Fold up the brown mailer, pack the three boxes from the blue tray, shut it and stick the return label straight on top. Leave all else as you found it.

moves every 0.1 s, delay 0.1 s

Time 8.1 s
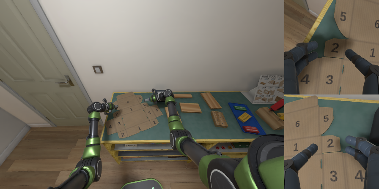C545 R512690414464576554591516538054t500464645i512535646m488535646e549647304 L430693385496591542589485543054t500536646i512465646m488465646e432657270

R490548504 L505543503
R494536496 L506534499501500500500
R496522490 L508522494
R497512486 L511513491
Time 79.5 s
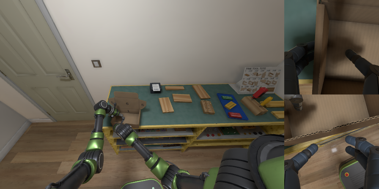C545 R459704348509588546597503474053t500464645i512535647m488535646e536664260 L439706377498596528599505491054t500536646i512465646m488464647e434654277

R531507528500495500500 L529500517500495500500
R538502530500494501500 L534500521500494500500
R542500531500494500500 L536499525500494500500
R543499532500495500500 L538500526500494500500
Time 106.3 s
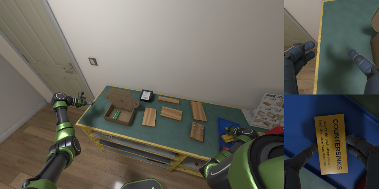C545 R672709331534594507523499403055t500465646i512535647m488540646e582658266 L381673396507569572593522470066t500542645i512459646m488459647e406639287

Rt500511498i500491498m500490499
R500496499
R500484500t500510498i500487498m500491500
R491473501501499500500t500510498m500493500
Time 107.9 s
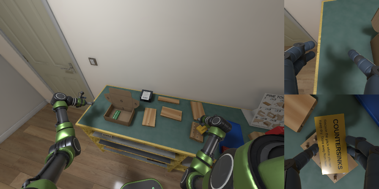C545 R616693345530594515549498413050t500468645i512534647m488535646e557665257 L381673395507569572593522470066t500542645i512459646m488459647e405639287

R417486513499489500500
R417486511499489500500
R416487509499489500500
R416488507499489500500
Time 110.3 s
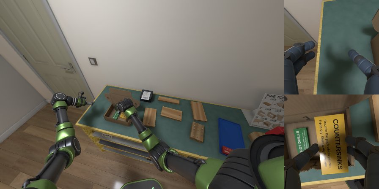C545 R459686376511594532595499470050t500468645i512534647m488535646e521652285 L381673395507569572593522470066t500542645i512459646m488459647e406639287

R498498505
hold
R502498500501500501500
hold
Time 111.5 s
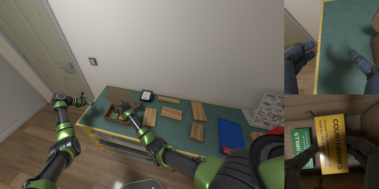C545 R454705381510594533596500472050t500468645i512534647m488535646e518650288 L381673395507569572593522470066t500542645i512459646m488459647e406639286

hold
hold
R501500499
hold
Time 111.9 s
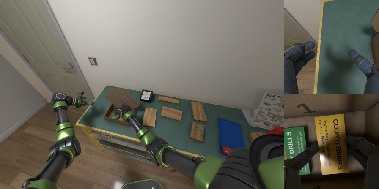C545 R454709381510594533596499472050t500468645i512534647m488535646e518650288 L381673395507569572593522470066t500542645i512459646m488459647e406639287

hold
Rt500505499i500494499m500497499
Rt500501500i500500501m500500501
R501499499t500499500i500502500m500502500
Rt500498500i500503500m500503500
Rt500496500i500504500m500504500
Rt500493500i500505500m500506500
Ri500503500m500506500
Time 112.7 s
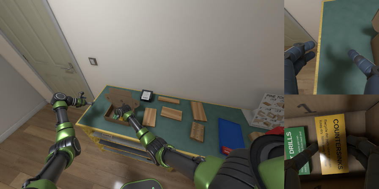C545 R454709381510594533596499472055t500465645i512537647m488538646e518650289 L381673395507569572593522470066t500542645i512459646m488459647e406639287

Rm500506500
hold
hold
R501497499
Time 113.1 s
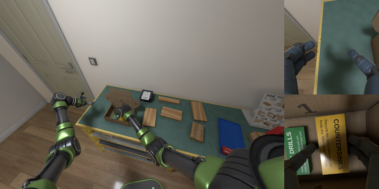C545 R454709381510594533596499472065t500459645i512540647m488544646e518650289 L381673395507569572593522470066t500542645i512459646m488459647e406639287

R501493499
R501483499m500498500
R501469499m500496500
R501456500
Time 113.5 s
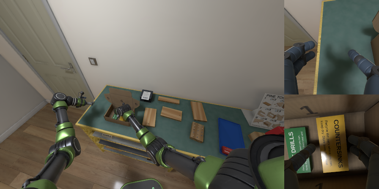C545 R454707381510594533596499472066t500459645i512540647m488544646e518650288 L381673395507569572593522470066t500542645i512459646m488459647e406639287

R501446499
R501451499
R502466499
hold
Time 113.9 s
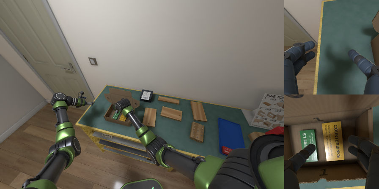C545 R454692381510594533596500472064t500459645i512540647m488541646e518650289 L381673395507569572593522470066t500542645i512459646m488459647e406639287

hold
R501498499
hold
hold
hold
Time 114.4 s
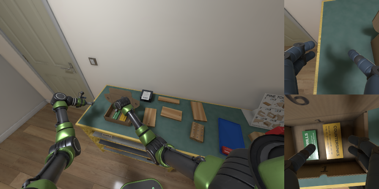C545 R454689381510594533596499472064t500459645i512540647m488541646e518649289 L381673395507569572593522470066t500542645i512459646m488459647e406639287

R502499499
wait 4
R523486491500506500500t500502500i500498499m500498500
R546473484499512500500t500506499i500496499m500495500
R567465479498517500500t500502500i500499500m500498500
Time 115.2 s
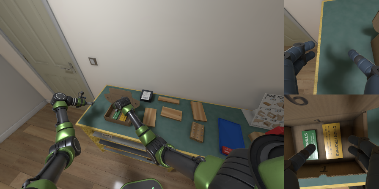C545 R456688380510594532596499471064t500459645i512540647m488540646e518650288 L381673395507569572593521470066t500542645i512459646m488459647e406639286

R578467479498519500500i500499500
R583473480498520500500
R586480481498520500500
R587485482498520500500
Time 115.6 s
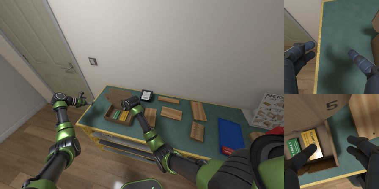C545 R477678374515595529589499454059t500462645i512538646m488538646e528656282 L381673395507569572593522470066t500542645i512459646m488459647e406639287

R588489481497519500500
R588493480497519500500
R588496478498519500500
R588498476498518500500
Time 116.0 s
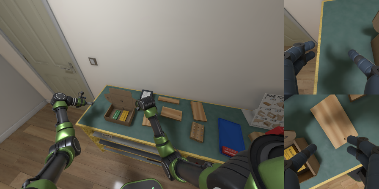C545 R505674368520595522577499436059t500461645i512538646m488538646e538661274 L381673395507569572593521470066t500542645i512459646m488459647e406639287

R588499475498518500500
R587501472498518500500
R586503471498518500500
R584504468498518500500
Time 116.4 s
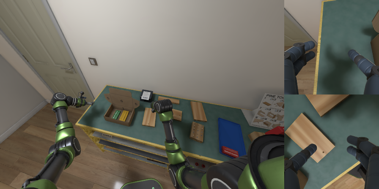C545 R532674361523596516563498422059t500461645i512538646m488538646e546664265 L381673395507569572593522470066t500542645i512459646m488459647e406639287

R583505466498518500500
R582507463498518500500
R582508461498518500500
R581510459498519501500
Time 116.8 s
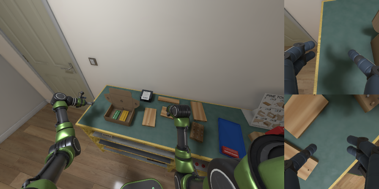C545 R558676350524597510547497412059t500461645i512538646m488538646e550665255 L381673395507569572593522470066t500542645i512459646m488459647e406639287

R579511458498520501500
R579512457499520501500
R578514456499521501500
R578515455499521501500
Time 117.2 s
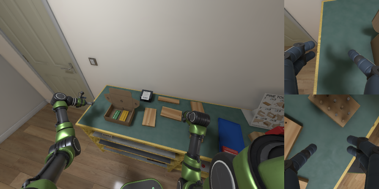C545 R583679338524597503527496404059t500461645i512538646m488538646e550666248 L381673395507569572593522470066t500542645i512459646m488459647e406639287

R578517455499522501500
R578517456499522501500
R579517458500522501500
R580516459500522501500
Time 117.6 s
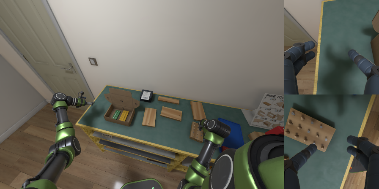C545 R608684324522598497504496400059t500461645i512538646m488538646e549666246 L381673396507569572593522470066t500542645i512459646m488459647e406639287

R581515461500521502500
R583512463499521502500
R584508466499521502500
R586503469498521501500
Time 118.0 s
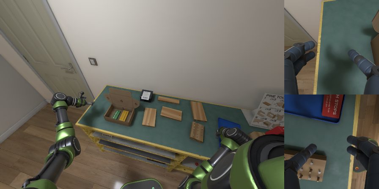C545 R633689311517598492481495402059t500461645i512538646m488538646e555666251 L381673396507569572593522470066t500542645i512459647m488459647e406639287

R583500472498519501500
R561498480499513500500
R535498488
R514498495500503499500
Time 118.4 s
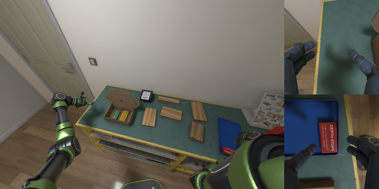C545 R657690302513598487462493408059t500461645i512538646m488538646e570663257 L381673396507569572593522470066t500542645i512459646m488459647e405639287

hold
hold
hold
hold
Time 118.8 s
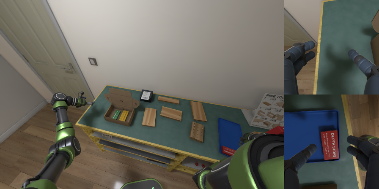C545 R661690301513598487459493409059t500461645i512538646m488538646e573662258 L381673396507569572593522470066t500542645i512459647m488459647e405639287

hold
R499500500
hold
hold
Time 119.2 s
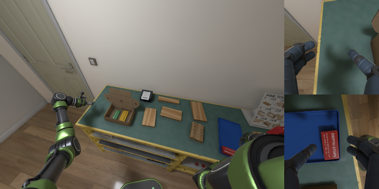C545 R661690301513598487459493409059t500461645i512538646m488538646e573662258 L381673396507569572593522470066t500542645i512459646m488459647e405639287

hold
hold
R491518504
R483535508
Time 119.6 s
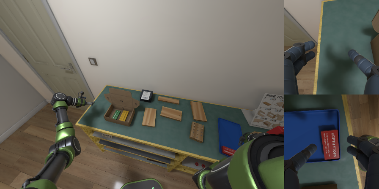C545 R661690302514598487459493409059t500461645i512538646m488538646e573662258 L381673396507569572593522470066t500542645i512459646m488459647e405639287

R481544508
R487539505
R494531502
R498524500
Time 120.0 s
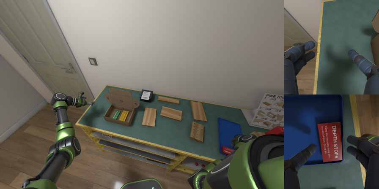C545 R656702304513598486459493409059t500461645i512538646m488538646e567664256 L381673396507569572593522470066t500542645i512459646m488459647e405639287

R499516499
hold
hold
hold
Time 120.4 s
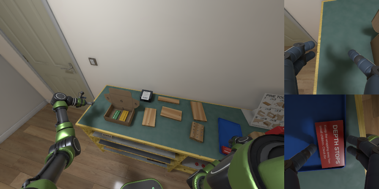C545 R655708304513598487459493409059t500461645i512538646m488538646e565664256 L381673396507569572593522470066t500542645i512459646m488459647e405639287

hold
Rt500505500i500495500m500495500
hold
Rt500505500i500495500m500495500
Rt500505500i500495500m500495500
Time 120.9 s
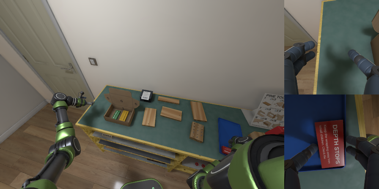C545 R655708304514598487459493409053t500465645i512535646m488535646e565664256 L381673396507569572593522470066t500542645i512459646m488459647e405639287

Rt500505500i500495500m500495500
Rt500500501i500495500m500495500
Rt500502500i500499500m500499500
Rt500507498i500496499m500496499
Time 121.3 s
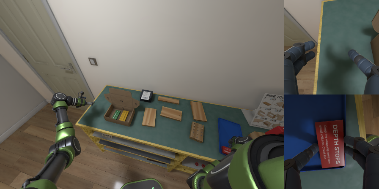C545 R655708304514598487459493409047t500466646i512531647m488531647e565664256 L381673396507569572593522470066t500542645i512459646m488459647e405639287

Rt500512497i500494499m500494499
Rt500512497i500492498m500493498
R500494500i500491498m500491498
R500485499
R493476503500499500500t500511498
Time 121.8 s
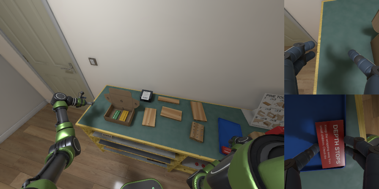C545 R655708304513598487459493409045t500469645i512531646m488531646e565664256 L381673396507569572593522470066t500542645i512459646m488459647e405639287

R481471508500495500500
R464473517500490500500
R447480526500485500500
R435487533500482500500
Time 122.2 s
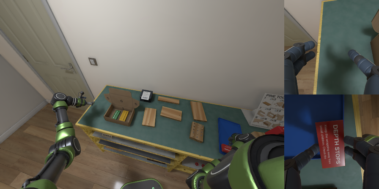C545 R651700307514598487463493407044t500469645i512531646m488531646e564664256 L381673396507569572593522470066t500542645i512459646m488459647e405639287

R429490536500481501500
R427489537500481501500
R427488536501481501500
R427487535501480501500
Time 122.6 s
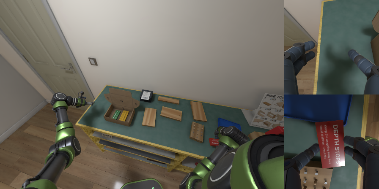C545 R630696318517598490482493402044t500469645i512531646m488531646e555666252 L381673396507569572593522470066t500542645i512459646m488459647e406639287

R427486534500480501500
R426485534500480501500
R425485533500481501500
R425485532500481501500
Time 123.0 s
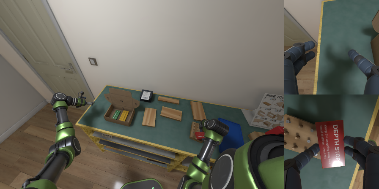C545 R607692330518598494504493400044t500469645i512531646m488531646e551666249 L381673396507569572593522470066t500542645i512459647m488459647e406639287

R424486530500481501500
R424486528500481500500
R423487527500481501500
R422487526501482501500
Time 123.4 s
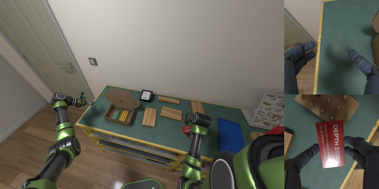C545 R583687340519598497525492403044t500469645i512531646m488531646e550666249 L381673395507569572593522470066t500542645i512459646m488459647e406639287

R421489524501482501500
R421490523501482501500
R420491522500482501500
R420492521500482501500
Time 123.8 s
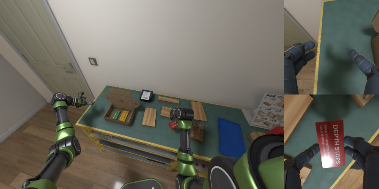C545 R558684348520598501543493410044t500469645i512531646m488531646e550666254 L381673395507569572593522470066t500542645i512459646m488459647e406639287

R419493520500482501500
R419494518500482501500
R419495517500482501500
R419496517500482501500
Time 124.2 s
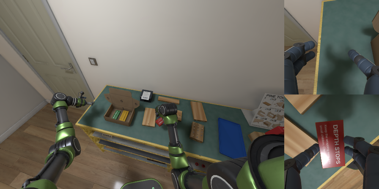C545 R532682355519598505560492421044t500469645i512531646m488531646e547665262 L381673395507569572593522470066t500542645i512459646m488459647e406639287

R419497517500482501500
R419499517500483501500
R419499517500483501500
R419500517501482501500
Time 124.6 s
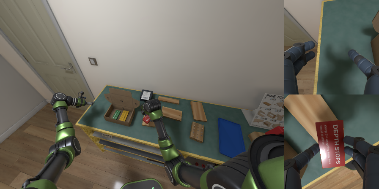C545 R507681360518598508575492434044t500469645i512531646m488531646e539662272 L381673395507569572593522470066t500542645i512459646m488459647e406639287

R420501518501482501500
R421503521500481501500
R422504524500481501500
R424505528500481501500
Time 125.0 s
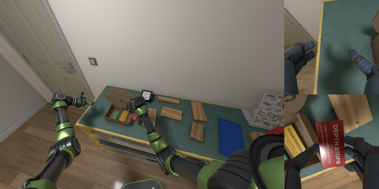C545 R481682367516598511586492450044t500469645i512531646m488531646e529657282 L381673395507569572593522470066t500542645i512459646m488459647e406639287

R426507533501481501500
R440506530501484501500
R463503520
hold
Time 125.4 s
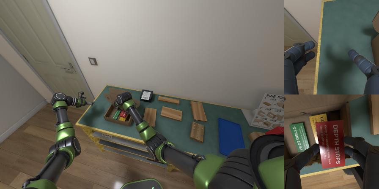C545 R457684376514598514594491468044t500469645i512531646m488531646e516646294 L381673395507569572593522470066t500542645i512459646m488459647e406639286

hold
hold
R501499500500500501500
R501499500
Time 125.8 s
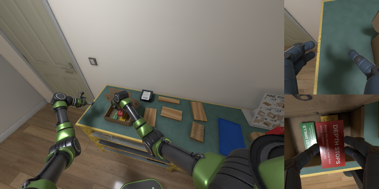C545 R453685379512598515596492472044t500469645i512531646m488531646e514643296 L381673395507569572593522470066t500542645i512459647m488459647e406639286

hold
R502502500
R503518501
R505535501500499500500
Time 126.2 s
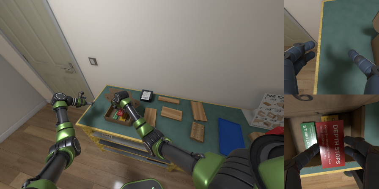C545 R453685379512598515596493472044t500469645i512531646m488531646e514643296 L381673395507569572593521470066t500542645i512459646m488459647e406639286

R504546501
R503546500
R502536499
R502525499
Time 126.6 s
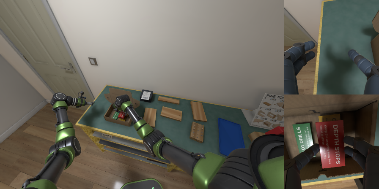C545 R453697380512598515596492473044t500469645i512531646m488531646e514644296 L381673395507569572593522470066t500542645i512459646m488459647e406639286

R502514499
hold
hold
hold
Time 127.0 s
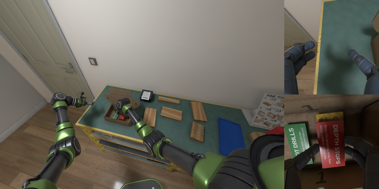C545 R454704380512598515596492473044t500469645i512531646m488531646e515644296 L381673395507569572593522470066t500542645i512459646m488459647e406639286

hold
R501500499t500505499i500495499m500496499
R501498499t500499500i500500501m500500501
R501492499t500498500i500501500m500501500
R501482499t500497500i500503500m500503500
R501462499t500497500i500504500m500504500
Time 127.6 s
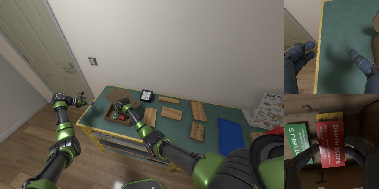C545 R454703380512598515596492473048t500467645i512532647m488532647e515644296 L381673395507569572593522470066t500542645i512459646m488459647e406639287

R501448498t500495500i500505500m500505500
R501455498
R501472498m500502500
hold
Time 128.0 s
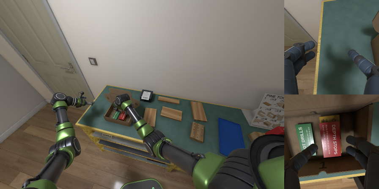C545 R454691379512598515596493473056t500463645i512537647m488537647e515644296 L381673395507569572593522470066t500542645i512459646m488459647e406639286

hold
hold
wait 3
R502498499
hold
